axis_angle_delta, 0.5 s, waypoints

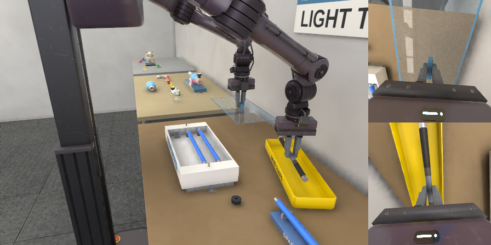R 567 -195 71, 0 0 -100, -96 29 0, 14. L 562 215 108, 0 0 -100, 100 -1 0, 12. Base. Camera 98 -844 483, 17 91 -38, 98 -20 -3

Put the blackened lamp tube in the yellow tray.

right position: -0.1 -0.2 -0.6; gripper: 0.0
left position: 0.0 0.0 0.0; rotation: 0.03 -0.15 0.99 0.2; gripper: 0.0
